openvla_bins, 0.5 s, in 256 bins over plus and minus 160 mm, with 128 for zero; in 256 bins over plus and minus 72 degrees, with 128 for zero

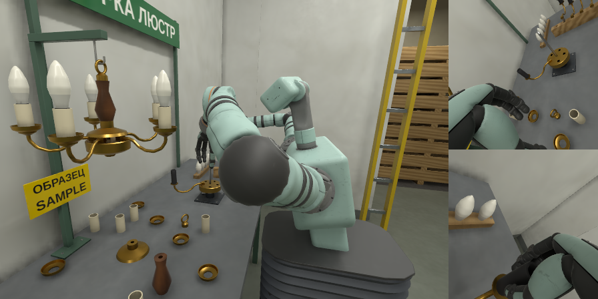R 63 -4 1469, -2 97 24, -22 -24 95, 17, tips 13 22 104, 20 51 106, 5 52 105. L -52 37 669, -2 97 23, 51 21 -83, 46, tips 13 -10 105, 20 -69 105, 5 -69 105. Base. Camera 498, 2 -97 -24

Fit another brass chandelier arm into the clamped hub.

126 121 125 128 127 128 7 128 128 128 128 128 128 128 128 128 128 128 128 128 128 128 147 128 128 128 128 128 128 128 128 128 128 128 128
